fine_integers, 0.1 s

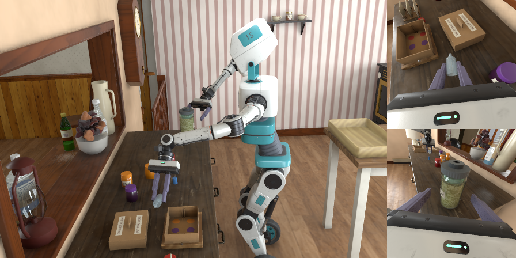R 459 -106 104, 31 87 -37, 94 -34 0, 128. L 434 785 41, 3 69 -72, 100 -4 1, 33. Base. Camera 8 2053 837, 19 -92 -35, -98 -19 -5
45874,-10591,10399,-17817,-12491,-11999,12800,43432,78501,4132,-18183,-17480,-7338,3268,0,0,0

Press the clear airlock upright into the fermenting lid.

45868,-10602,10405,-17816,-12494,-12002,12800,43602,74481,6414,-18625,-18217,-6840,2183,-4,-3,-1
